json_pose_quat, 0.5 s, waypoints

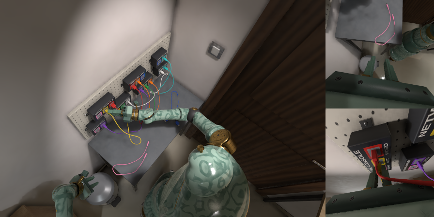R 617 -67 1129, 84 55 1, 1 1 -100, 12. L 465 245 994, -9 -49 -87, -98 18 0, 26. Base. Camera 198 195 2103, 19 -42 -89, -80 -58 11
{"right": {"position": [0.617, -0.067, 1.129], "rotation": [0.625, -0.619, 0.336, -0.337], "gripper": 0.012}, "left": {"position": [0.465, 0.245, 0.994], "rotation": [0.200, 0.618, -0.742, 0.166], "gripper": 0.026}, "base": [0.000, 0.000, 0.000]}

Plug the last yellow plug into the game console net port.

{"right": {"position": [0.628, -0.066, 1.129], "rotation": [0.634, -0.620, 0.333, -0.320], "gripper": 0.000}, "left": {"position": [0.468, 0.246, 0.992], "rotation": [0.203, 0.615, -0.744, 0.165]}}
